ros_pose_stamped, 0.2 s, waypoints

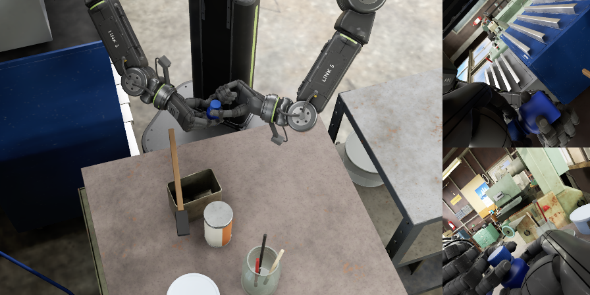R 435 258 307, -53 82 -23, 84 54 0, 12, tips 12 21 104, 13 53 105, 5 39 51, -8 37 47, -18 35 42. L 442 245 340, 71 -71 1, 71 71 0, 10, tips 13 -23 103, 14 -54 104, 6 -36 60, -9 -34 54, -18 -33 49. Camera 1146 614 1349, -50 -25 -83, -45 89 1
right_pose: {position: {x: 0.4350, y: 0.2577, z: 0.3069}, orientation: {x: -0.374, y: -0.688, z: -0.298, w: 0.547}}
right_gripper: {position: 0.0125}
right_thumb: {thumb_x: 0.0122, thumb_y: 0.0209, thumb_z: 0.1043}
right_index: {index_x: 0.0128, index_y: 0.0531, index_z: 0.1049}
right_middle: {middle_x: 0.0051, middle_y: 0.0388, middle_z: 0.0511}
right_ring: {ring_x: -0.0083, ring_y: 0.0365, ring_z: 0.0466}
right_little: {little_x: -0.0184, little_y: 0.0349, little_z: 0.0423}
left_pose: {position: {x: 0.4416, y: 0.2450, z: 0.3396}, orientation: {x: 0.268, y: 0.652, z: -0.272, w: 0.655}}
left_gripper: {position: 0.0095}
left_thumb: {thumb_x: 0.0133, thumb_y: -0.0230, thumb_z: 0.1031}
left_index: {index_x: 0.0136, index_y: -0.0539, index_z: 0.1039}
left_middle: {middle_x: 0.0056, middle_y: -0.0362, middle_z: 0.0600}
left_ring: {ring_x: -0.0086, ring_y: -0.0338, ring_z: 0.0536}
left_little: {little_x: -0.0179, little_y: -0.0331, little_z: 0.0487}

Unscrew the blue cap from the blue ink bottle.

right_pose: {position: {x: 0.4351, y: 0.2577, z: 0.3068}, orientation: {x: -0.374, y: -0.688, z: -0.298, w: 0.546}}
right_gripper: {position: 0.0003}
right_thumb: {thumb_x: 0.0136, thumb_y: 0.0524, thumb_z: 0.0903}
right_index: {index_x: 0.0178, index_y: 0.0286, index_z: 0.0929}
right_middle: {middle_x: 0.0051, middle_y: 0.0382, middle_z: 0.0527}
right_ring: {ring_x: -0.0086, ring_y: 0.0363, ring_z: 0.0472}
right_little: {little_x: -0.0181, little_y: 0.0349, little_z: 0.0422}
left_pose: {position: {x: 0.4418, y: 0.2450, z: 0.3397}, orientation: {x: 0.268, y: 0.652, z: -0.272, w: 0.655}}
left_gripper: {position: 0.0003}
left_thumb: {thumb_x: 0.0153, thumb_y: -0.0463, thumb_z: 0.0947}
left_index: {index_x: 0.0167, index_y: -0.0333, index_z: 0.0954}
left_middle: {middle_x: 0.0056, middle_y: -0.0362, middle_z: 0.0570}
left_ring: {ring_x: -0.0086, ring_y: -0.0338, ring_z: 0.0523}
left_little: {little_x: -0.0171, little_y: -0.0331, little_z: 0.0475}
